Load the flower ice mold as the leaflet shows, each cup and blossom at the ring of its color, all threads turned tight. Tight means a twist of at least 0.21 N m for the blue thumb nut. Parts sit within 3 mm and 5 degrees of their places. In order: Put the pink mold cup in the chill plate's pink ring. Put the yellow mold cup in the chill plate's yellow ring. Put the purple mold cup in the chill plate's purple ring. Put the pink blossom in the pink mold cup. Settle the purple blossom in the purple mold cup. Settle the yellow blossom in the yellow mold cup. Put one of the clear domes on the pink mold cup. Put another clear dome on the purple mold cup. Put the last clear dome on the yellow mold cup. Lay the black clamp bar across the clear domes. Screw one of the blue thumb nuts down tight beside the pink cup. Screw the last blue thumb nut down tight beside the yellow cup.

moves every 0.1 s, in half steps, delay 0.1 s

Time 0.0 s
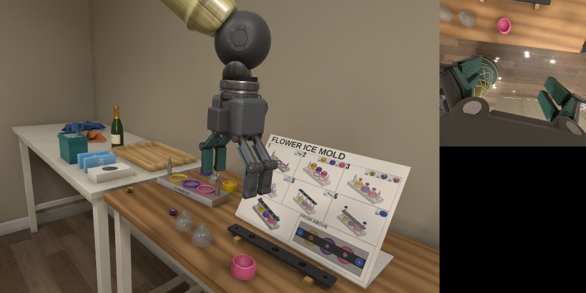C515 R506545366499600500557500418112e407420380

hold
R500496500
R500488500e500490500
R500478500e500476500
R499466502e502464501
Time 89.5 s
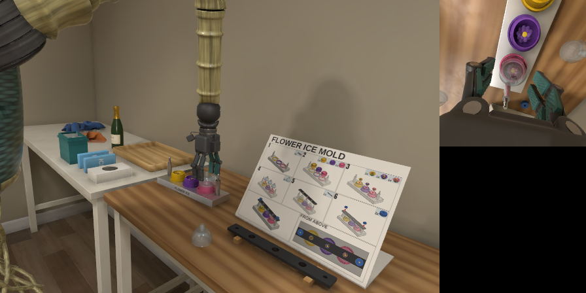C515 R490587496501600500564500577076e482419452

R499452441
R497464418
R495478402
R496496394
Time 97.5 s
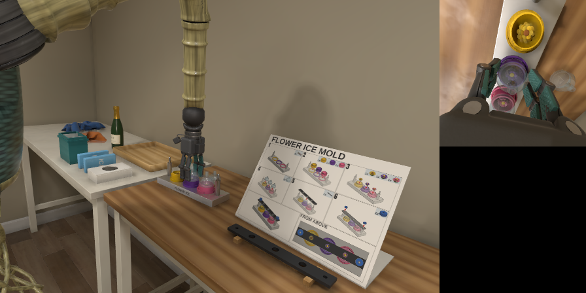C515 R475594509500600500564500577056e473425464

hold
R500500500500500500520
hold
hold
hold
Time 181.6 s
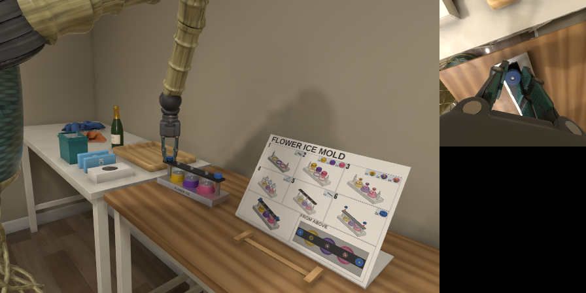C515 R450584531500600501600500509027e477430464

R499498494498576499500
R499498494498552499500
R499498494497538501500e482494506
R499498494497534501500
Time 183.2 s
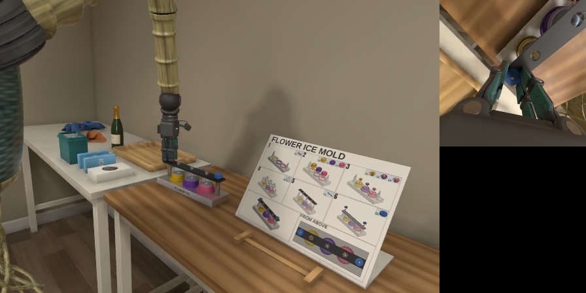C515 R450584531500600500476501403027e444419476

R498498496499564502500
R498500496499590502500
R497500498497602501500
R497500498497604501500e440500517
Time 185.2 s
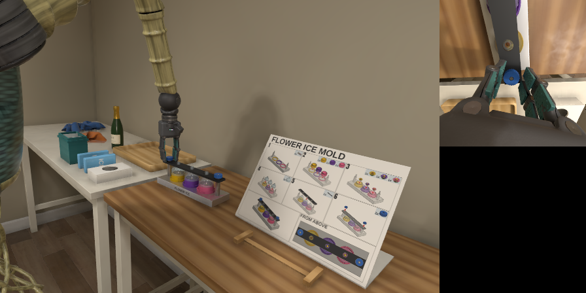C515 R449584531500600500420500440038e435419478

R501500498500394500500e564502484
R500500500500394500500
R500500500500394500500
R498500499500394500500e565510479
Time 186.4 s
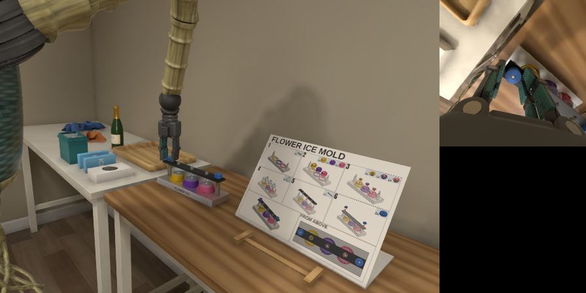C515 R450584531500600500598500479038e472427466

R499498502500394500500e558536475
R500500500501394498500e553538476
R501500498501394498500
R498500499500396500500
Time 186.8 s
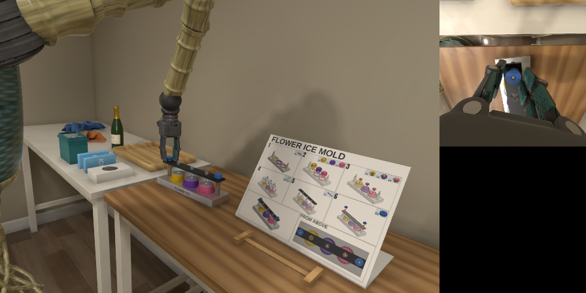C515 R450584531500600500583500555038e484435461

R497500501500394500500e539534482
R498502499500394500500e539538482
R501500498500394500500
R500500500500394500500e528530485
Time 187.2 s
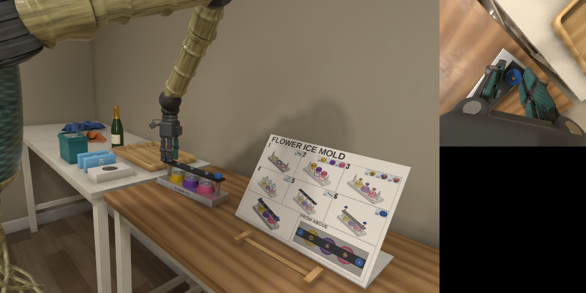C515 R449584531500600500510500599038e495443456

R500500500501394498500
R498500499501394498500e526528485
R497500501500394500500
R500500500500394500500e523528486
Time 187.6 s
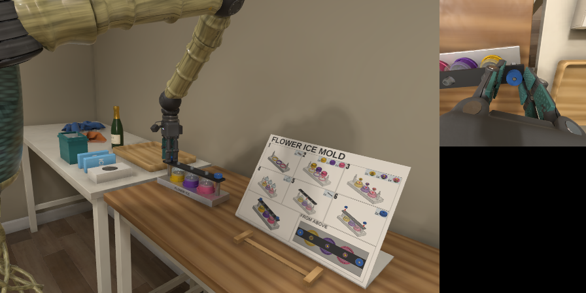C515 R449584531500600500444500583038e499448454

R500500500500394500500
R500500500500392500500e516522489
R498500499500396500500
R498500499500416500500e512516491
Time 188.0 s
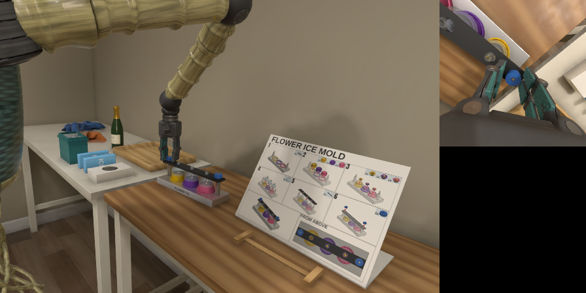C515 R450584531500600500400500508038e503454451

R500498500500438500500
R500500500500466500500
R497500501500488500500
R497500501
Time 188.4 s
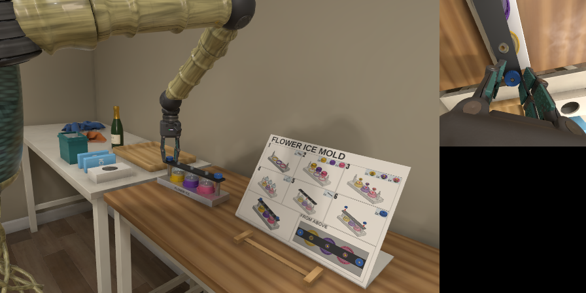C515 R450584531500600500404500471038e504455450

hold
R500500500500504500478
R500500500500524500500
R500498500500548500500e497494501
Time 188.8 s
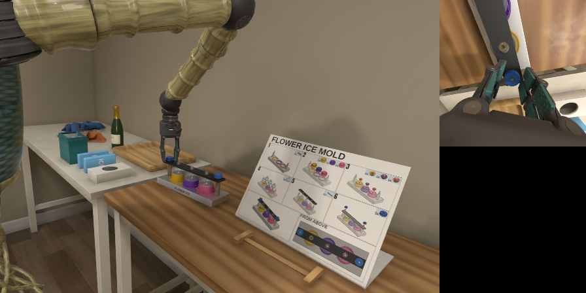C515 R450584531500600500404500473031e504455451

R498498499500574500500
R500498500500594500500e489482507
R500498500500602500500e488482509
R502498501500602500500
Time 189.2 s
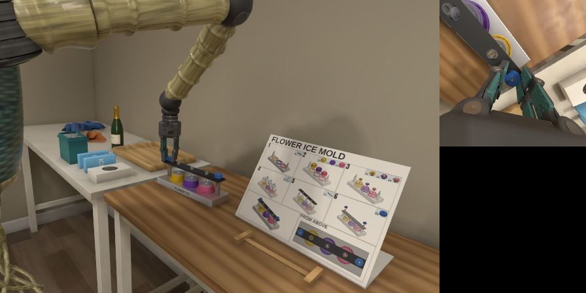C515 R449584531500600500405500530028e502452452

R502498501500582500500e486480508
R503498499501554498500
R503498499501538498500e494490501
R504498498500534500500
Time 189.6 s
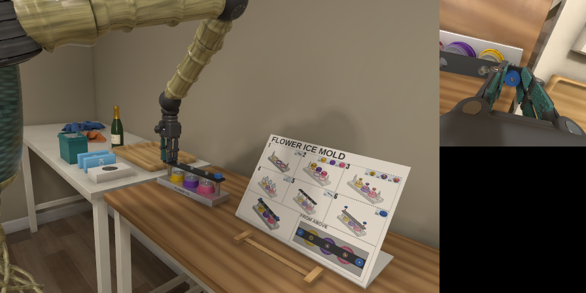C515 R449584531500600500431500572028e499449453

R506498499498536499500
R506498499498536499500
R504498498498554499500e490486505
R504498498498582499500
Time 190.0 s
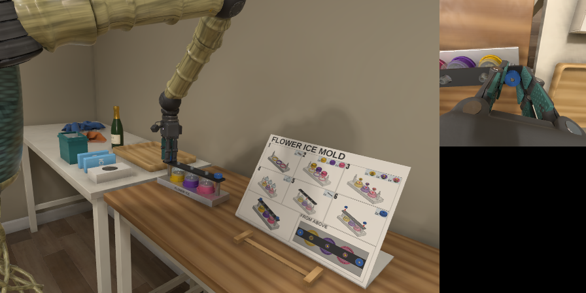C515 R449584531499600500456500590028e498447454

R504498498498602499500e475472513
R505498496499608497500
R505498496499590497500e475474513
R503498495498562499500
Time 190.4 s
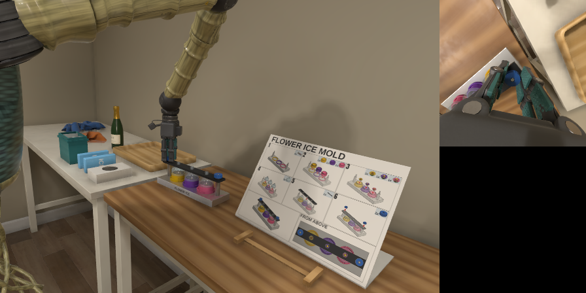C515 R449584531499600501527499596027e492441457

R504498493497542501500
R504498493498536499500
R504498493498536499500
R501496494498536499500
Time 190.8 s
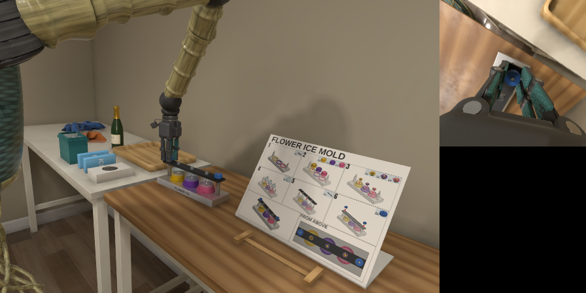C515 R449584531499600501554499584027e490440458

R501496494498554499500
R501498494497582501500e466474517
R501498494497600501500e461472518
R501498494497608501500
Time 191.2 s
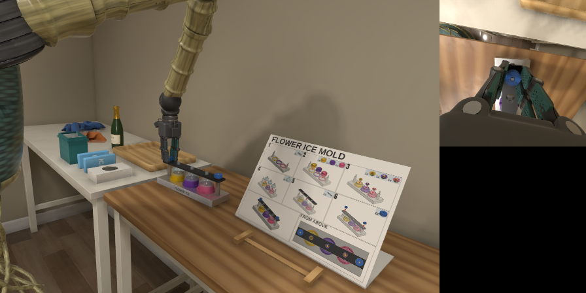C515 R449584531500600501589500546027e483434462

R501496494497590501500
R499496494497562501500e471482513
R499496494497544501500
R499496494497536501500
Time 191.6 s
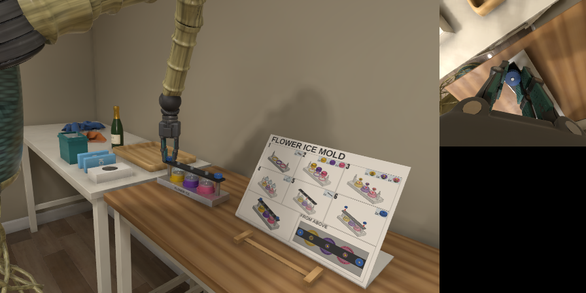C515 R450584531500600501600500493027e476429465

R499496494497534501500
R499496494497536501500
R499496494497554501500e476488509
R499496494499582502500
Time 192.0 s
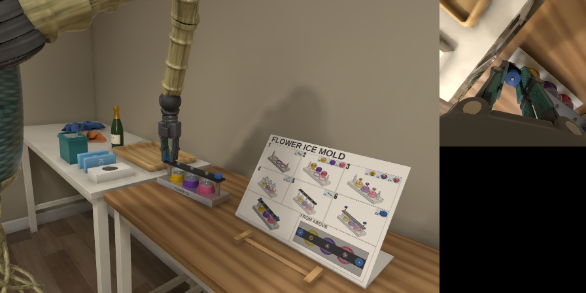C515 R450584531500600501592500461026e469426468

R499496494499584502500
R498496496499562502500
R498496496499542502500
R498496496499536502500
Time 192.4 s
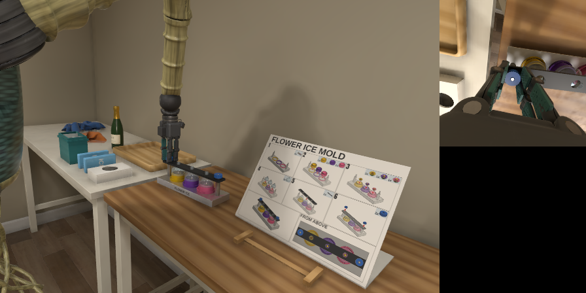C515 R450584531500600500563500423026e462423470

R498496496500534500500e483494504
R498496496500536500500
R498496496499540502500
R498496496499548502500
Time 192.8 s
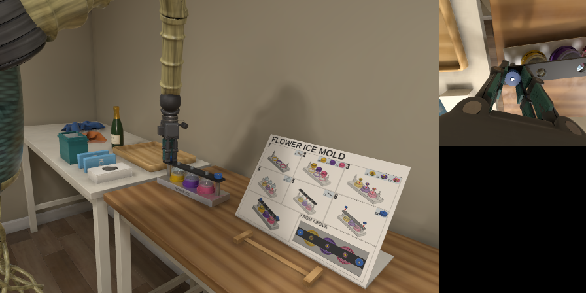C515 R450584531500600500537500407026e456422472

R498496496500552500500
R497496498500554500500
R497496498500556500500
R497496498499556502500
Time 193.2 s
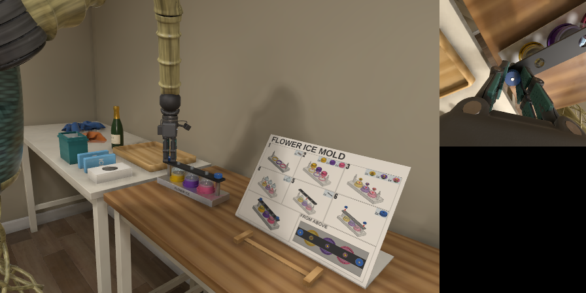C515 R450584531500600500504500400026e451421474

R497496498500544500500
R497496498500530500500e489496503
R497496498500522500500
R497496498500518500500
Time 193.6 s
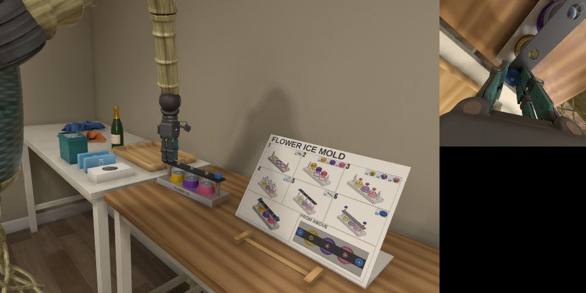C515 R450584531500600500469500405026e445420476

R497496498500518500500
R497496498499518502500
R497496498499518502500
R497496498500518500500
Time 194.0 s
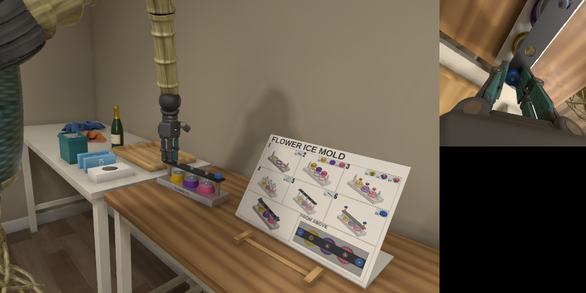C515 R450584531500600500456500410026e443420476

R497496498500518500500
R498498499500492500500
hold
hold
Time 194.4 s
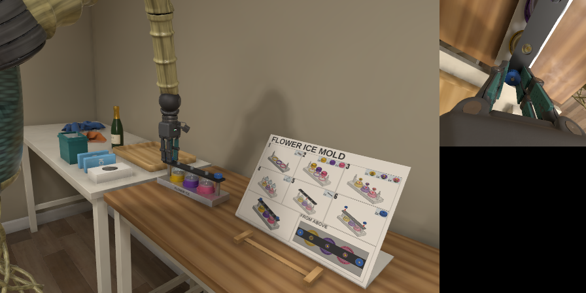C515 R450584531501600500452500412026e442420477

hold
R498498499500500500500
R498498499500510500500
R498498499500528500500
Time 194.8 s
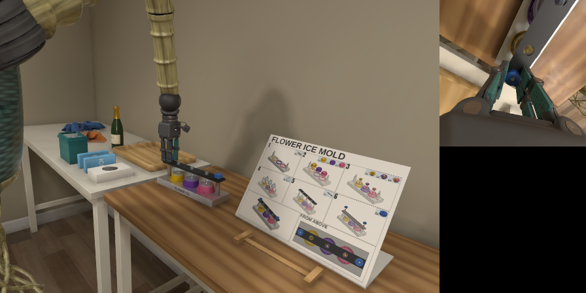C515 R450584531501600500454500411026e442420477

R498498499500532500500
R498498499500518500500
hold
hold
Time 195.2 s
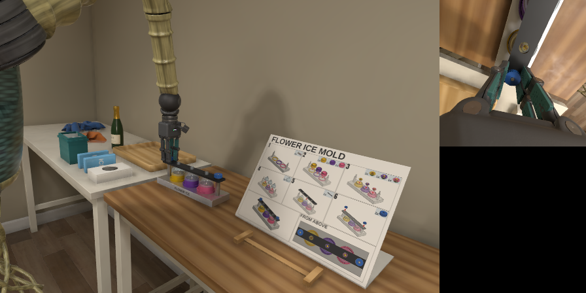C515 R450584531501600500440500420026e439419477

R498498499500502500523
hold
R500498500
hold
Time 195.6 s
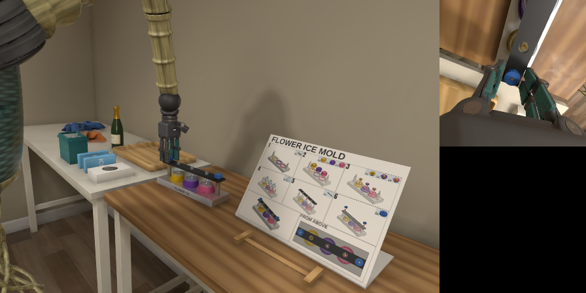C515 R450584531501600500440500420049e439419477

R500494500
R500480500
R498462499
R498444499e502460473
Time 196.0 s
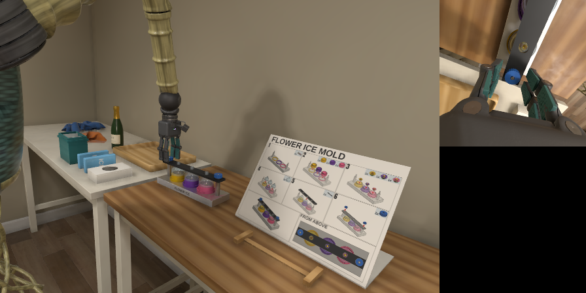C515 R450582531501600500440500420050e439416476

R500432500
R502426501
R500428500
R498434499
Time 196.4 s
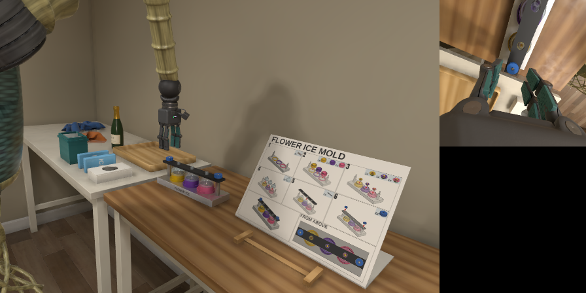C515 R450569531501600500440501420050e439408470

R498446499
R500456500
R502470501
R499480502
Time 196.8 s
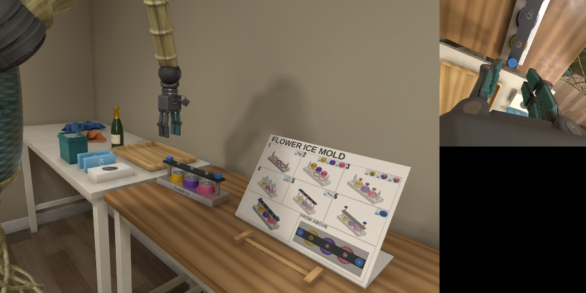C515 R450556531501600500440501420050e437399463

R497490501
hold
R500500500
hold
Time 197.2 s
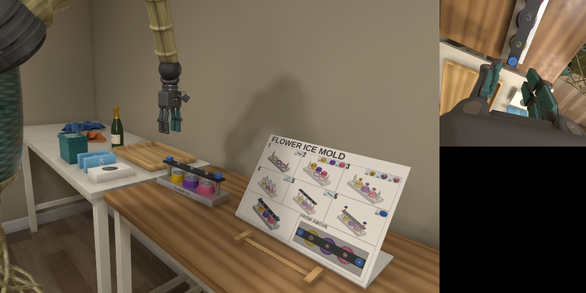C515 R450554531501600500440500420050e436398463

hold
hold
hold
hold
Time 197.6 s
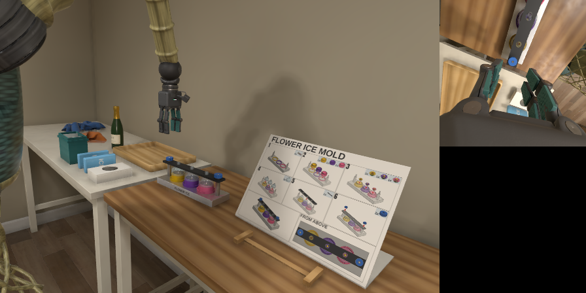C515 R450554531501600500440500420050e436399463

hold
hold
hold
hold
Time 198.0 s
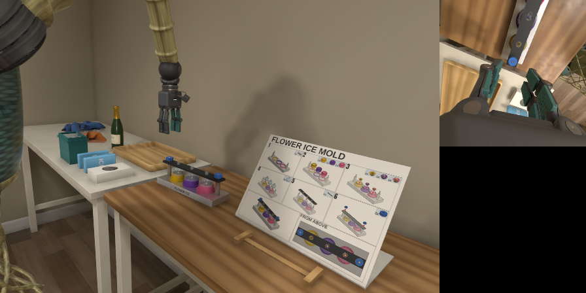C515 R450554531501600500440500420050e436399463

done
